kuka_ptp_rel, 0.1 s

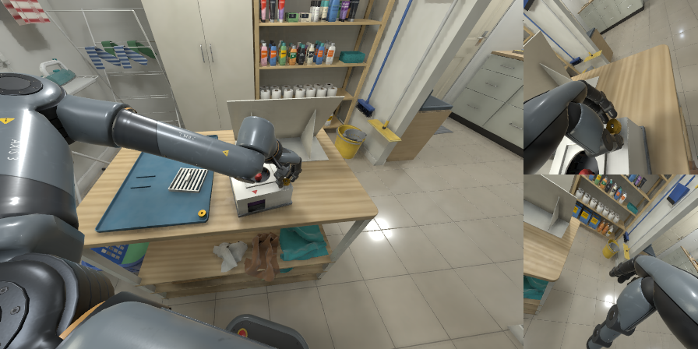R joints 7 81 52 104 -94 112 -172, 380 -418 372, 1 0 -100, 100 1 1, 96, tips 17 -13 122, 29 106 123, 6 107 125, -18 107 121. L joints 93 71 -96 132 59 -46 62, 509 41 109, -1 0 -100, -82 57 1, 28, tips 17 -24 124, 26 -69 124, 6 -69 124, -13 -42 62. Torso joints 595. Base. Head 15 45. Camera 129 21 512, 68 18 -71, 25 -97 0

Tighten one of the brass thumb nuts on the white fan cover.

R: PTP_REL {A1 0.03, A2 0.07, A3 -0.08, A4 0.02, A5 0.04, A6 -0.04, A7 0.08}
L: PTP_REL {A1 0.00, A2 -2.75, A3 0.74, A4 -0.08, A5 -0.93, A6 -7.93, A7 10.24}
L: GRIP(29.0)
